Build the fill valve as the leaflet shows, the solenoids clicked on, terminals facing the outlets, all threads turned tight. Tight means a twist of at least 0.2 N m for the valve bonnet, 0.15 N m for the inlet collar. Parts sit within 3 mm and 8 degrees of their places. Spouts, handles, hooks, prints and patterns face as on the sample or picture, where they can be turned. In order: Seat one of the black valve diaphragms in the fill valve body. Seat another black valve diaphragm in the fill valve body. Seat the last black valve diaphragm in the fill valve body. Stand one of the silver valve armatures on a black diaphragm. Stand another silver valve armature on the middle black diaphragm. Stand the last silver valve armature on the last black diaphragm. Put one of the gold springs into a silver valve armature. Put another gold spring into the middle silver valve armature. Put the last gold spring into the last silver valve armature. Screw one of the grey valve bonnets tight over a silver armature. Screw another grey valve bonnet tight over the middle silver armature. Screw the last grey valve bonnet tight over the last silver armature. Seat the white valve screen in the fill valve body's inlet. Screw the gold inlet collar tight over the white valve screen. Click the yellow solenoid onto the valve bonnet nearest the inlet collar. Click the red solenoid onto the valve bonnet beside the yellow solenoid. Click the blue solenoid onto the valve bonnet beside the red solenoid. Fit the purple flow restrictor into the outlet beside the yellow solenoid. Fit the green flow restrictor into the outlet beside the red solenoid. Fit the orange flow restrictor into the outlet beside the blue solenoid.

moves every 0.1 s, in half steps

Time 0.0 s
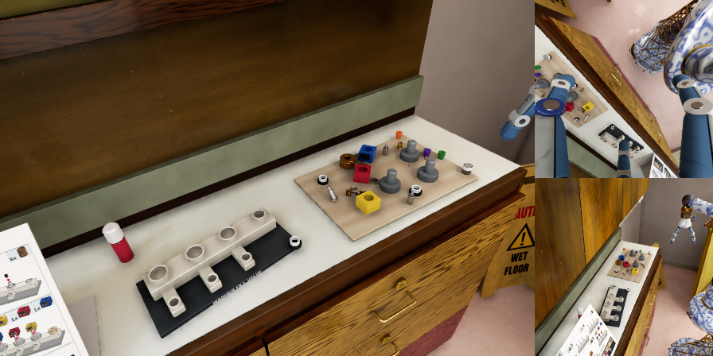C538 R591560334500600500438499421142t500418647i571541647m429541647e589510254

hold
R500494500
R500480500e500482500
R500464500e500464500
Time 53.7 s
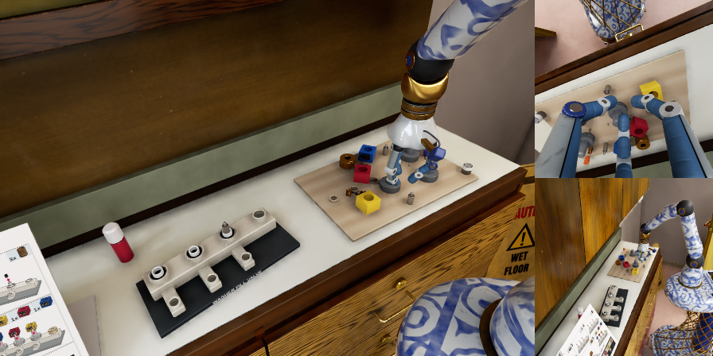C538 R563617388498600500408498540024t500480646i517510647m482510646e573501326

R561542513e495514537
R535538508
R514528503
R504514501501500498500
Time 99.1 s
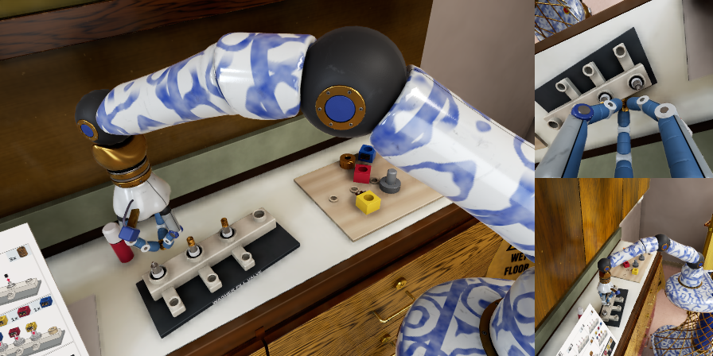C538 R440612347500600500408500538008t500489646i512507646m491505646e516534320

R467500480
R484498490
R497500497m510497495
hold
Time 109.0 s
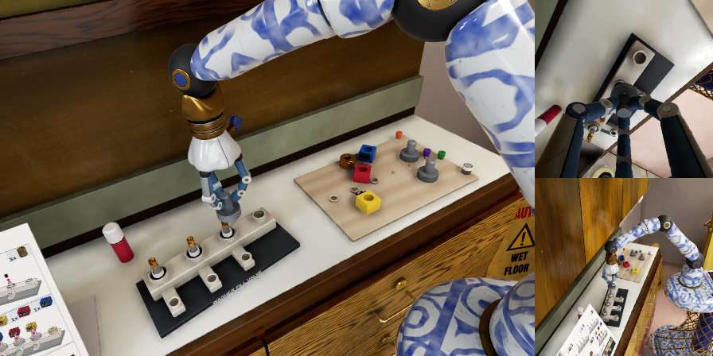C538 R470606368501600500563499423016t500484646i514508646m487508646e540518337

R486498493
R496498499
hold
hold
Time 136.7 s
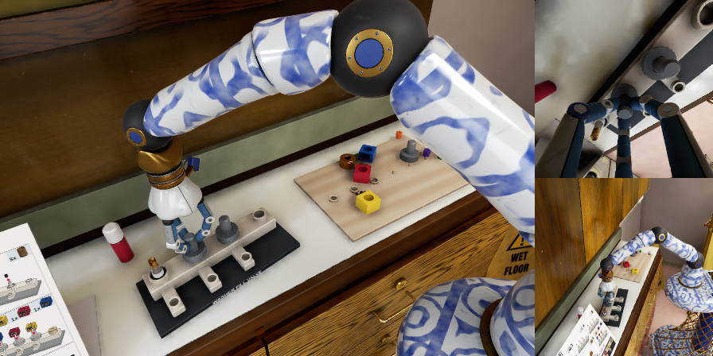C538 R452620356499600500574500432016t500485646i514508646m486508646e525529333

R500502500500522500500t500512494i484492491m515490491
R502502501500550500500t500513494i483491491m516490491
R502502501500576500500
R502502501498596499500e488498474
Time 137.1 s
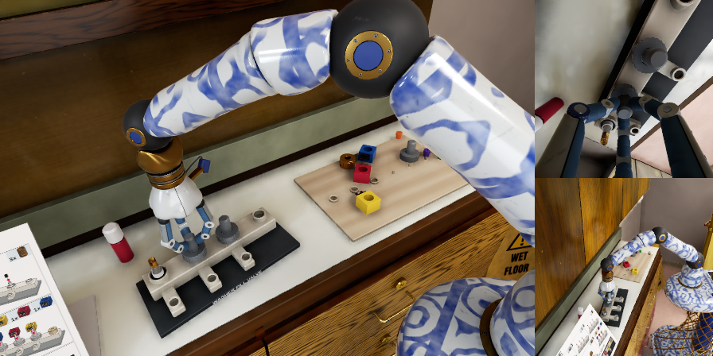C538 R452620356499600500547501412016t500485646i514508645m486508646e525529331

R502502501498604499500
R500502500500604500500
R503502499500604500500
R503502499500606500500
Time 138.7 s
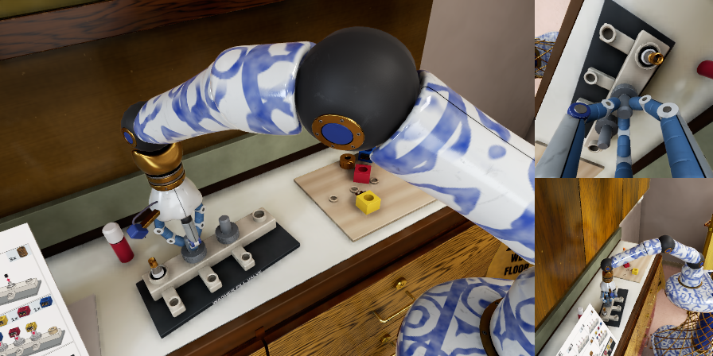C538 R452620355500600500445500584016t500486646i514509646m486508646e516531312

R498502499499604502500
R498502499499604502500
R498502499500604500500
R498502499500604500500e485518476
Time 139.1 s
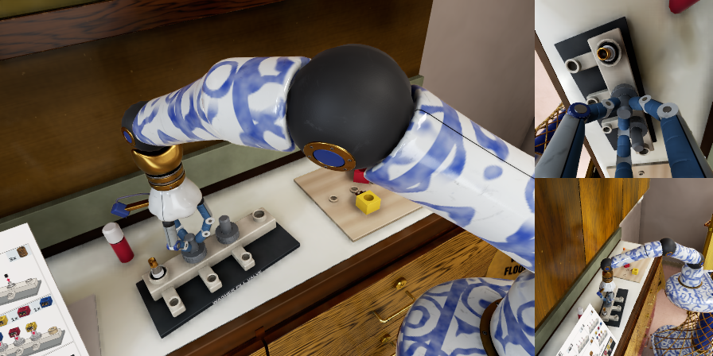C538 R452620355500600500530500595016t500486646i514509646m486508646e513533308

R498502499500604500500
R498502499500604500500
R500502500500606500500
R500502500500606500500
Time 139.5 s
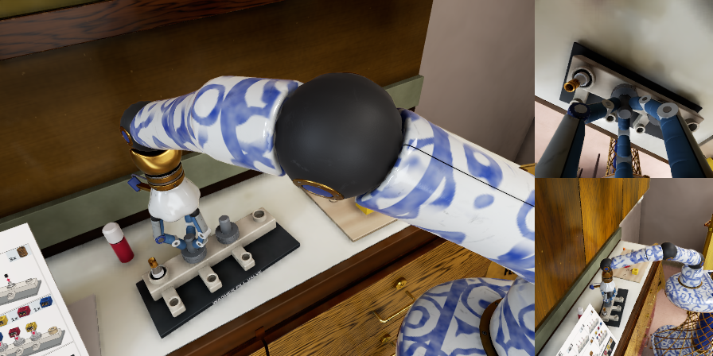C538 R452620356500600500589500545016t500486646i514509646m486508646e511537304

R500502500500604500500
R500502500500600500500
R501502498500584500500
R501502498500562500500e493514485
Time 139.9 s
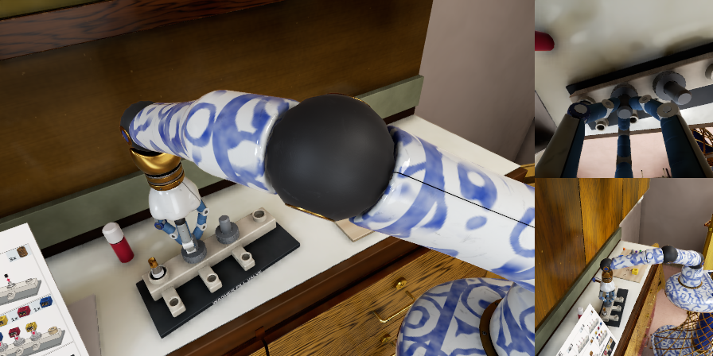C538 R452620356500600500597500475016t500486646i514508646m486508646e509539301

R501502498500534500500
R501502498500512500500
hold
hold
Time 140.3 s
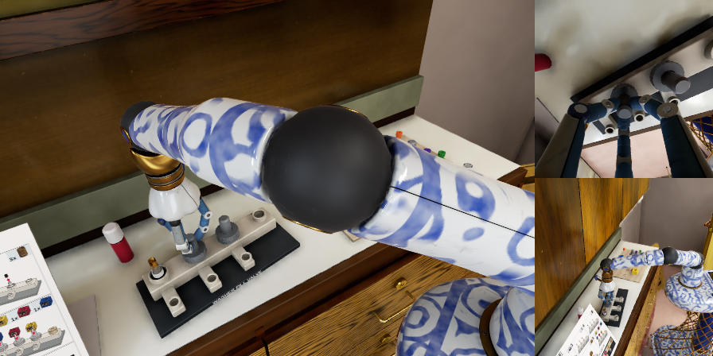C538 R452620356500600500592500460016t500485646i514508646m486508646e508540300

R501502498500498500500t500506497i491496496m508494496
R501502498498496499500t500500499i499500500m501500500
R501502498498494499500t500499500i501500500m499501500
R500502500500492500500t500499500i501501500m499501500
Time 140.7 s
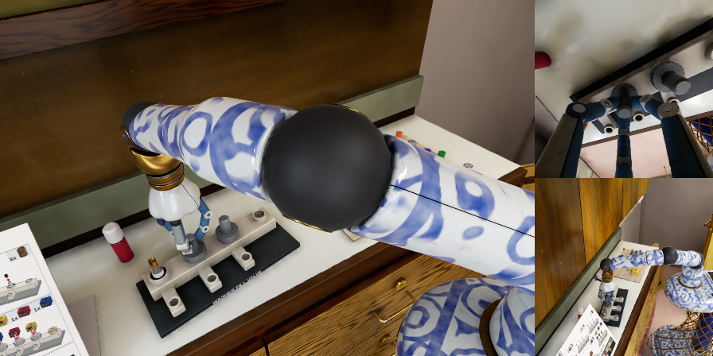C538 R452620356500600500592500461018t500484646i516509646m485509646e508540300

R500502500500472500500t500498500i501501500m498501500
R500504500500446500500t500498500i502501500m498501500
R500504500500420500500t500490500i508505500m492504500
R500502500500402500500t500486500i513507500m488507500
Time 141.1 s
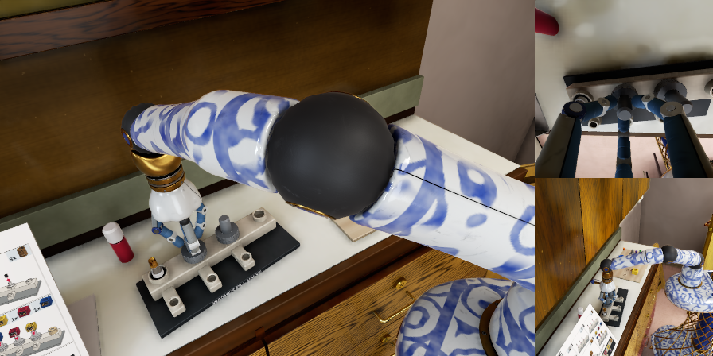C538 R452621356500600500600500499025t500480646i518510646m482510646e509539302

R502502501500394500500t500484500i513508500m486508500
R501502503500390500500i509505500
R502504501500392500500e507488515
R500502500500392500500
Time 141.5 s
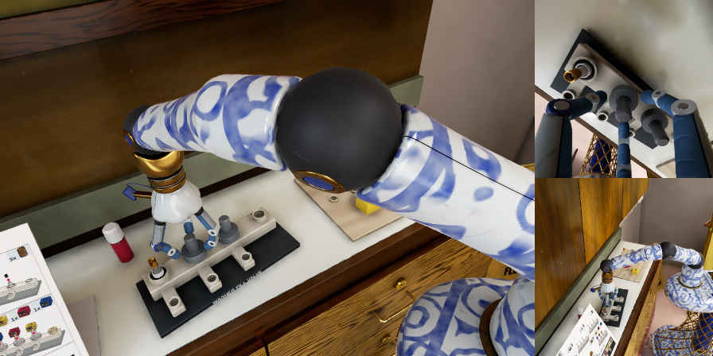C538 R452622356500600500569500572055t500464646i531518647m469518646e512536306

R500502500500390500500
R501504503500392500500
R502504501500392500500
R500502500500390500500
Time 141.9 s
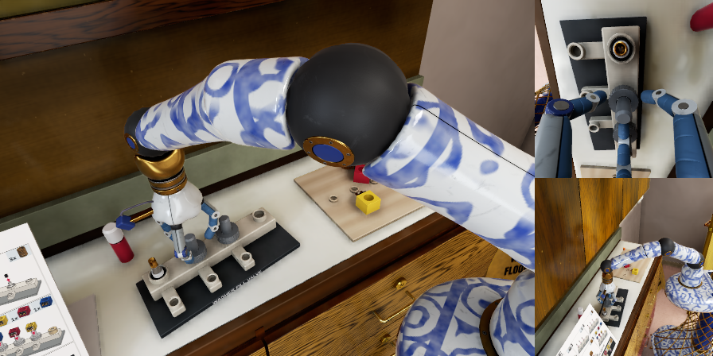C538 R452623356500600500483500599056t500464646i531518647m469518646e514533310

R500502500500392500500e508494518
R502502501500392500500
R500502500500392500500
R500500500500392500500
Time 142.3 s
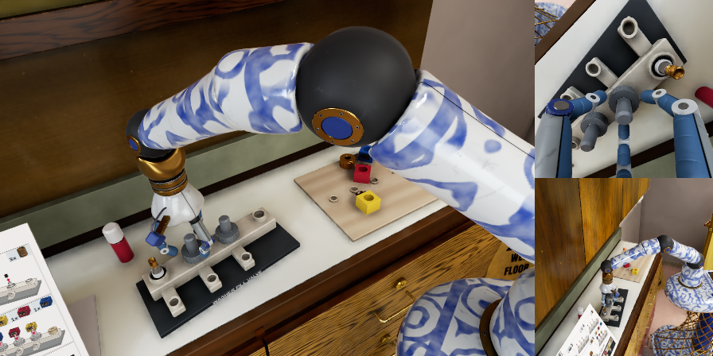C538 R452623356500600500422500563056t500464646i531518647m469518646e516531315

R500500500500392500500
R502500501500392500500
R502500501500392500500
R500500500501390498500e507498517
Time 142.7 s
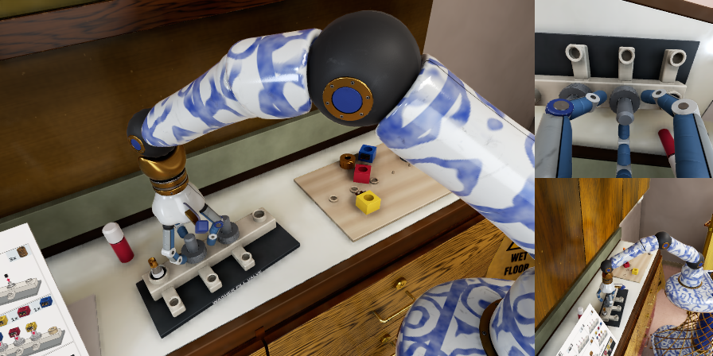C538 R452623356499600500403499475056t500464646i531518647m469518646e519530320

R500500500501392498500
R500500500500392500500
R500500500500392500500
R500500500500390500500
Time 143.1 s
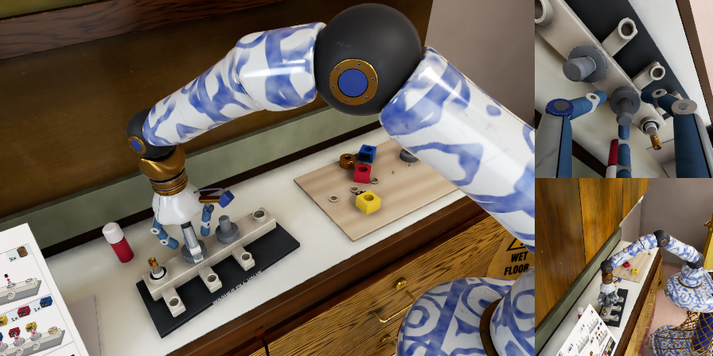C538 R452623356500600500453500412056t500464646i531518647m469518646e521530325

R500500500500390500500
R502498501500394500500
R502498501500414500500
R500500500500434500500
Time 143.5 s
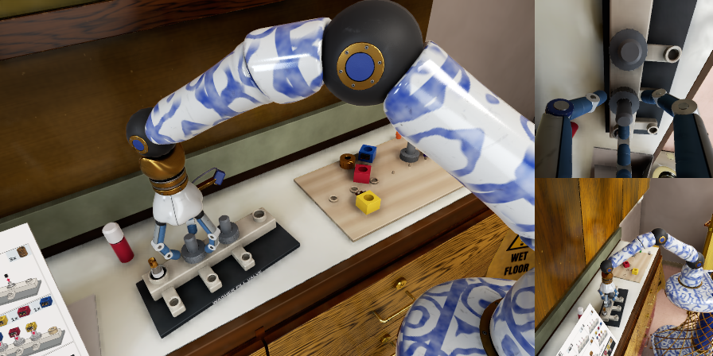C538 R452623356500600500523500403056t500464646i531518647m469518646e523530330

R500500500500464500500
hold
R500500500
hold
hold
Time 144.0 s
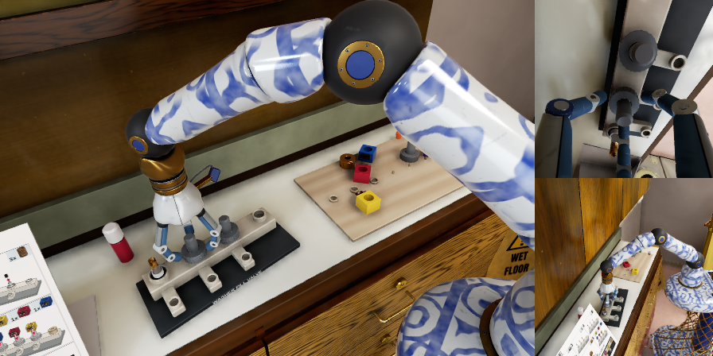C538 R452623356500600500532500405056t500464646i531518647m469518646e523530331

R500506500500498500500
R501514498
R501518498500498500500
R501516498t500502500i498499500m502499500
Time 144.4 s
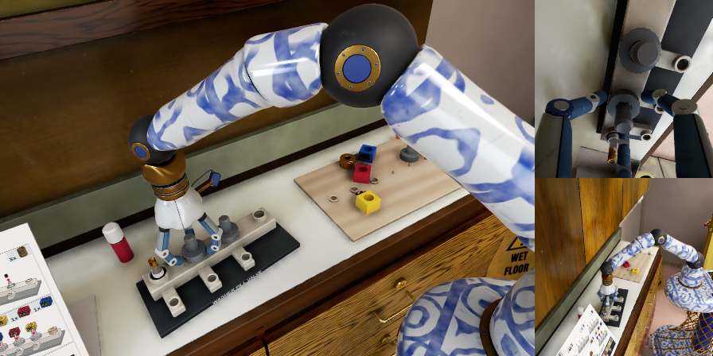C538 R452626356500600500534500406056t500464646i531518647m469518646e523531331

Rt500505500i496498500m504498500
R500502500i496498500
Rt500505500i496498500m503498500
Rt500505500i496498500m503498500
R500498500500502500500t500500501i496498500m503498500
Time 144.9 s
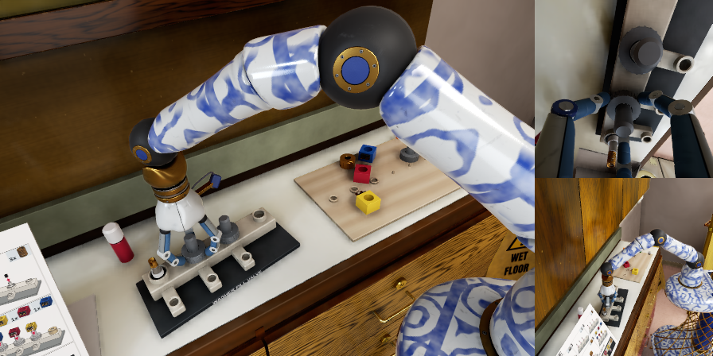C538 R452627356500600500534500406046t500470647i527515647m472516646e522531332

R500498500500506500500t500499500i499499500m499500500
R500500500500526500500t500510496i488493495m511493496e495498485
R500500500500550500500t500521491i476487488m523487489
R498498499500572500500t500527488i468482481m531482482
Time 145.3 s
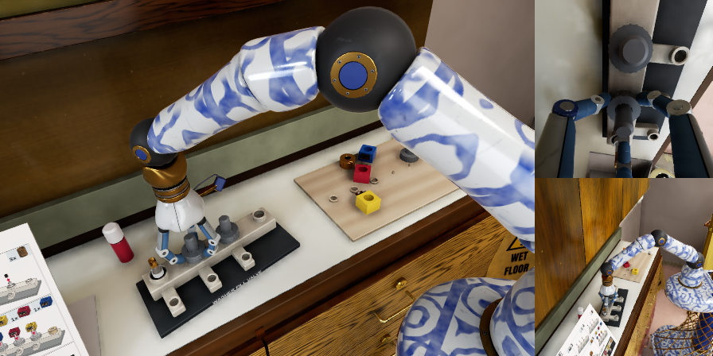C538 R452627356500600500514500401042t500472646i525514646m474515646e521531329

R498498499500586500500t500525489i469483482
R501498498500596500500i469484482m528482483
R501498498500600500500
R499498497500600500500m528481484
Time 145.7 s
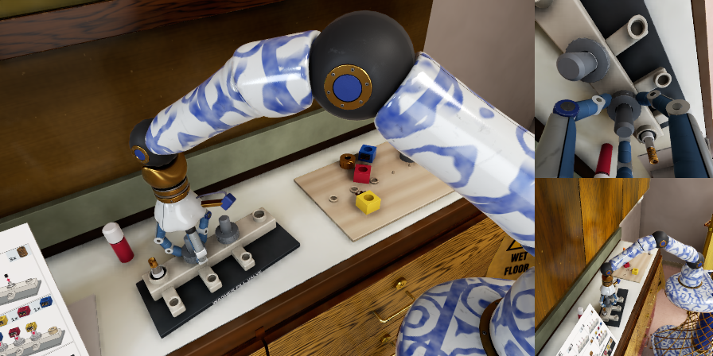C538 R452627356500600500455500411041t500473646i525513646m476516645e520531325

R498498499500602500500
R500498500500600500500
R500496500502600501500
R500496500502602501500
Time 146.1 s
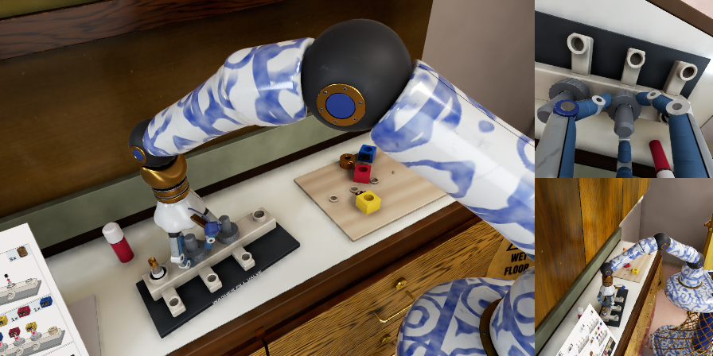C538 R452627356500600500403500476041t500473646i525513646m476516646e517531321

R500496500499602502500e489504473
R500496500499600502500
R500496500500600500500i468485482m528481483
R500496500500602500500
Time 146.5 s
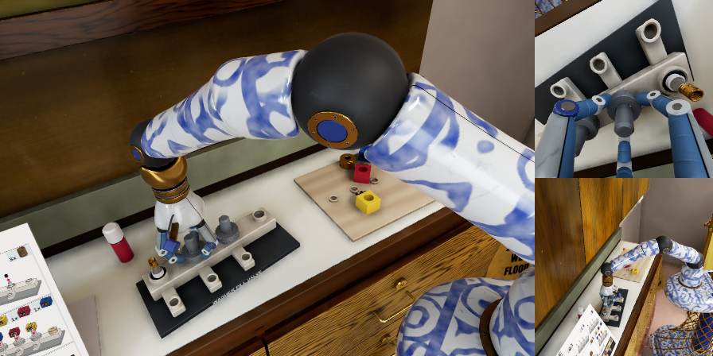C538 R452627356500600500414500550040t500473646i525513646m475515646e515533315

R500496500500602500500
R500496500500600500500
R500496500502600501500
R502496501502598501500
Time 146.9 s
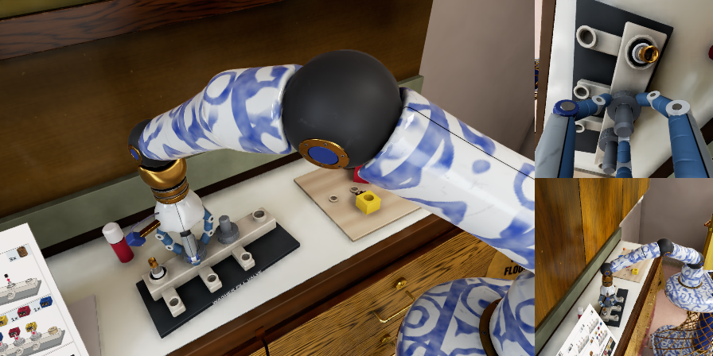C538 R452627356500600500473500596040t500473646i524514646m475515646e513535311

R502496501500596500500
R502496501500588500500
R503496499500576500500e492510480
R503496499500566500500
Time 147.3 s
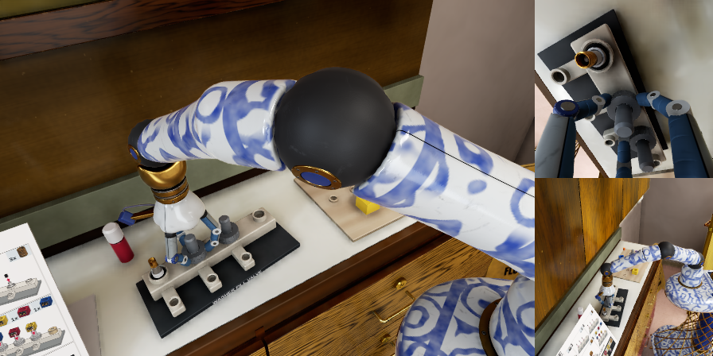C538 R452628356500600500538500592040t500473646i524514646m475515646e511537307

R503496499500562500500
R503496499500562500500
R503496499500562500500
R503496499500560500500
